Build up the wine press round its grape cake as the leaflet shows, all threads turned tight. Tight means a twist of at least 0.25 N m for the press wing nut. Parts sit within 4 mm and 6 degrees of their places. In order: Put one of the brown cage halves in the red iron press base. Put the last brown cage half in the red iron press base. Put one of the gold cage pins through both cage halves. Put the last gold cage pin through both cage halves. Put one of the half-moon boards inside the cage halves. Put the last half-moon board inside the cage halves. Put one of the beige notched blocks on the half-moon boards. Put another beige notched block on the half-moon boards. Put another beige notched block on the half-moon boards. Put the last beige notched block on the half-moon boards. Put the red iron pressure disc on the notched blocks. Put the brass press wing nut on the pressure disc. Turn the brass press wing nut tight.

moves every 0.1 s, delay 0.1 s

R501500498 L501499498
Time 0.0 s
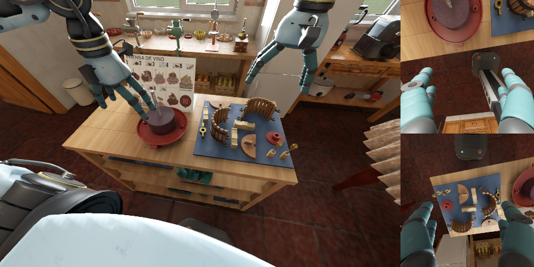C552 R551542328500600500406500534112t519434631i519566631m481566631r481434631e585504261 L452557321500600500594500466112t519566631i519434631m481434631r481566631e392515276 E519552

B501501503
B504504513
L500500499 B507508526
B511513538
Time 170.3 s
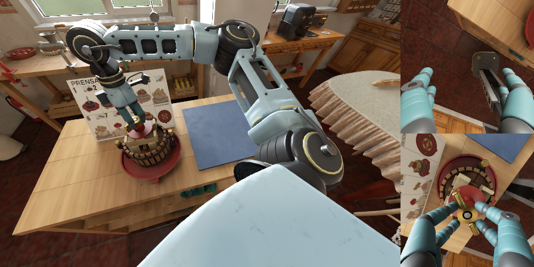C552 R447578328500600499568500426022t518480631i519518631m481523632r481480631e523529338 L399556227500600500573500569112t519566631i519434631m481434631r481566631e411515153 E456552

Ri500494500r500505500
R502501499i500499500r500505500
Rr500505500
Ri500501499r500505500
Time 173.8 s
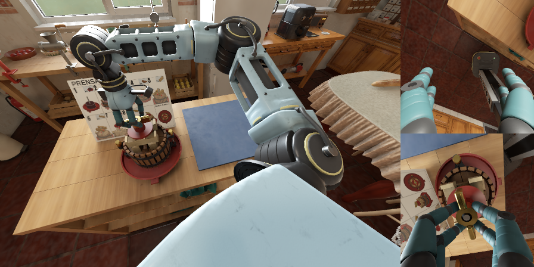C552 R447580328500600500503500400019t519481630i519516631m481518630r481492629e524527338 L399557228500600500573500569112t519566631i519434631m481434631r481566631e411515153 E456552

R502497501t500497500
R502490501t500499500i500501499m500502500r500495501
R503482500500500500500t500502500m500501500
R503473500
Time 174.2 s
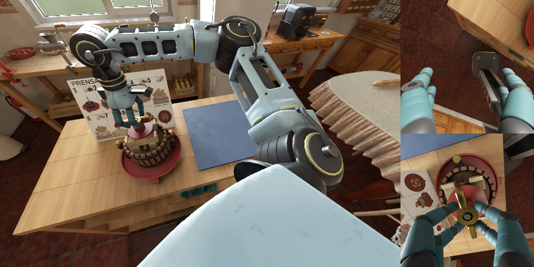C552 R447578328499600500502500400025t519478630i519519631m481521630r481487629e524526337 L399556227500600500573500569112t519566631i519434631m481434631r481566631e411515153 E456552

R506469502r500500499
R517472509t500499501i500504501r500493501
R532480517t500498501m500501501r500492501
R544488524t500498501
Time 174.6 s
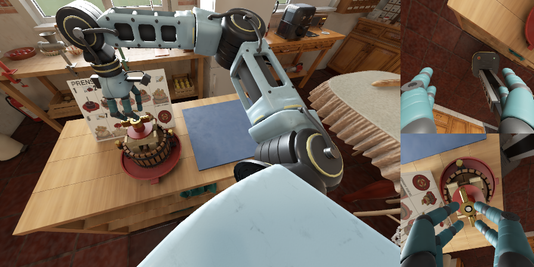C552 R450569330499600500503500400025t519479630i519521631m481522630r481483630e528524338 L399557227500600500573500569112t519566631i519434631m481434631r481566631e412515153 E456552

R550494527t500498501i500502500m500501501r500495501
R552497529m500501501
R552498528
R550498528
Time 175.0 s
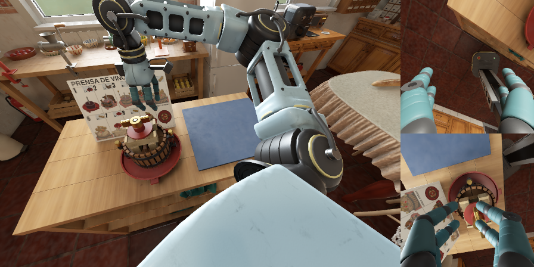C552 R466566339499600500503500400030t519477631i519523631m481523631r481477631e544526340 L399556227500600500573500569112t519566631i519434631m481434631r481566631e411515153 E456552

R547498526
R539499522
R530499516
R518500509
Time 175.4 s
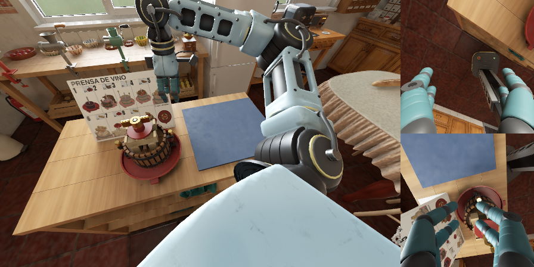C552 R481566348499600500503500400030t519477631i519523631m481523631r481477631e556530339 L399556227500600500573500569112t519566631i519434631m481434631r481566631e411515153 E456552

hold
hold
hold
R501499499
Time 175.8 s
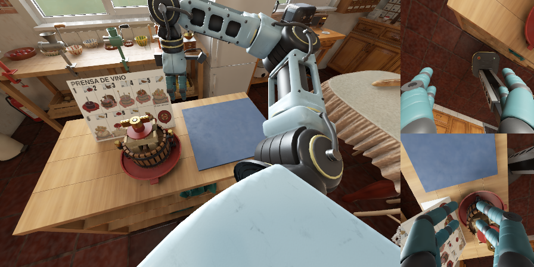C552 R484566349499600500503500400030t519477631i519523631m481523631r481477631e558531339 L399556227500600500573500569112t519566631i519434631m481434631r481566631e411515153 E456552

hold
hold
hold
hold
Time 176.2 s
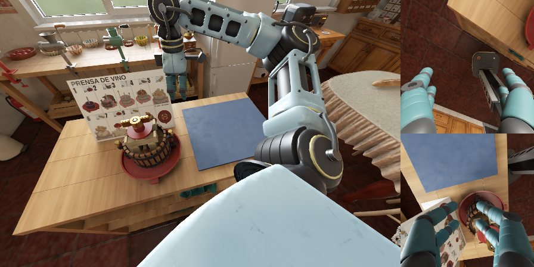C552 R484566349500600500503500400030t519477631i519523631m481523631r481477631e558531339 L399556227500600500573500569112t519566631i519434631m481434631r481566631e411515153 E456552

hold
hold
hold
hold
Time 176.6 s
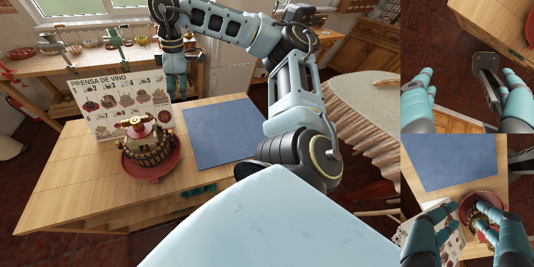C552 R484566349500600500503500400030t519477631i519523631m481523631r481477631e558531339 L399556227500600500573500569112t519566631i519434631m481434631r481566631e411515153 E456552

done
